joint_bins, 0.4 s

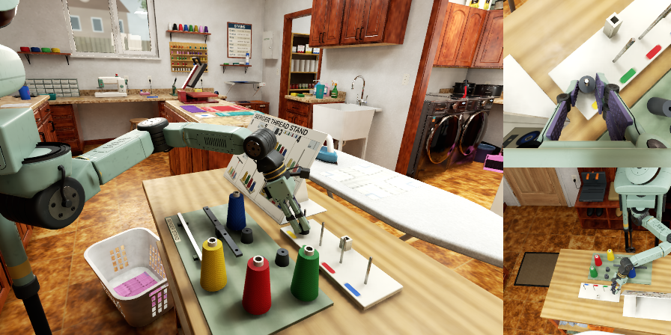R joints -48 99 85 106 90 64 -19, 801 -126 45, 38 -33 -86, -66 -75 0, 28. Torso joints 618. Base. Camera 383 -638 448, 42 83 -36, 89 -45 2

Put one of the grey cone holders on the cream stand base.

128 126 131 128 130 126 128 0 128 128 128 128
